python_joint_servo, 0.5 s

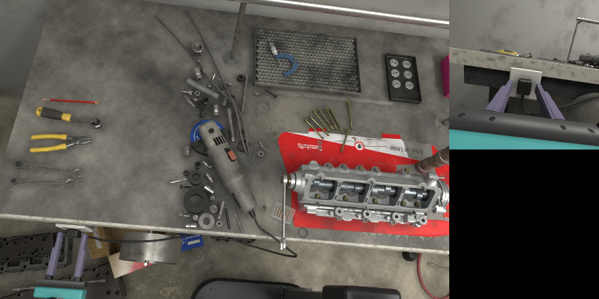R joints 4 62 161 88 86 118, 650 -314 833, 0 -100 0, -100 0 0, 58. Torso joints 632. Camera 306 -217 1941, -7 -35 -93, -99 -7 10
arm.servo_j([0.077, 1.083, 0.161, 1.532, 1.501, 2.059])
arm.gripper.move(0.058)
torso.move(0.632)

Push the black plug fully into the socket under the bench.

arm.servo_j([-0.042, 1.098, 0.154, 1.588, 1.607, 2.043])
